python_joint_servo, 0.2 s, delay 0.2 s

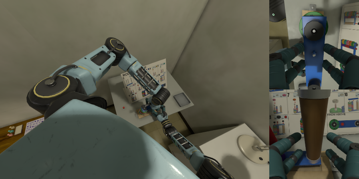R joints 30 6 -96 38 -137 -43 -86, 436 85 71, 50 85 -14, 86 -51 0, 45, tips 19 -31 131, 19 30 131, -19 31 131, -19 -31 131. L joints 80 28 -117 110 64 -73 -27, 368 107 173, 8 15 -99, 47 87 17, 29, tips 18 22 130, 19 -23 130, -19 -23 131, -19 22 130. Torso joints 861. Base. Head 39 58. Camera 108 44 786, 41 34 -85, 63 -77 0
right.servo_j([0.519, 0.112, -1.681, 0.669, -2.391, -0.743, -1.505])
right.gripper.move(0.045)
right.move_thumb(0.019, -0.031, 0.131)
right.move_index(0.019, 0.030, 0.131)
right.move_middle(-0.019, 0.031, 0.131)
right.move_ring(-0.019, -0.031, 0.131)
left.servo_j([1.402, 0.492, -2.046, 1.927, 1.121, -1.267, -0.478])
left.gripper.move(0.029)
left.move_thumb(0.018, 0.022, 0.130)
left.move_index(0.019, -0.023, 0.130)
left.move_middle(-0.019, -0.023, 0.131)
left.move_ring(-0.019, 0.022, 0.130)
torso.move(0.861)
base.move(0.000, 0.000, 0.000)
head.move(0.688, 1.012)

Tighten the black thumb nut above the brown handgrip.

right.move_thumb(0.019, -0.030, 0.130)
right.move_index(0.019, 0.031, 0.131)
right.move_middle(-0.019, 0.031, 0.130)
right.move_ring(-0.019, -0.031, 0.130)
left.servo_j([1.407, 0.575, -2.032, 1.933, 1.165, -1.194, -0.589])
left.gripper.move(0.014)
left.move_thumb(0.018, -0.005, 0.117)
left.move_index(0.019, 0.020, 0.105)
left.move_middle(-0.019, 0.020, 0.105)
left.move_ring(-0.019, -0.019, 0.105)
head.move(0.685, 1.012)
